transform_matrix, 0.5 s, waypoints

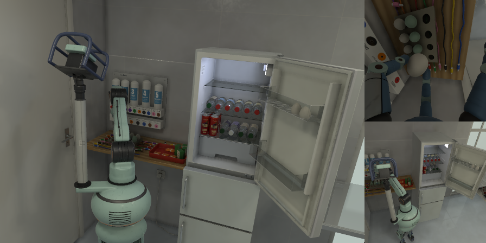R 680 70 212, 32 -10 -94, -34 91 -21, 95, tips 0 -45 147, 97 56 127, -6 7 148. Base. Camera -1436 -76 925, 94 -17 -31, -15 -99 7
matrix: -0.884 -0.343 0.318 0.680 -0.391 0.915 -0.099 0.070 -0.257 -0.212 -0.943 0.212; gripper: 0.095; thumb: 0.000 -0.045 0.147; index: 0.097 0.056 0.127; middle: -0.006 0.007 0.148
base: 0.000 0.000 0.000

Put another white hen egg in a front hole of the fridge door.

matrix: -0.863 -0.291 0.413 0.577 -0.372 0.919 -0.131 0.018 -0.342 -0.267 -0.901 0.371; gripper: 0.080; thumb: 0.000 -0.034 0.145; index: 0.098 0.056 0.126; middle: -0.003 -0.004 0.144
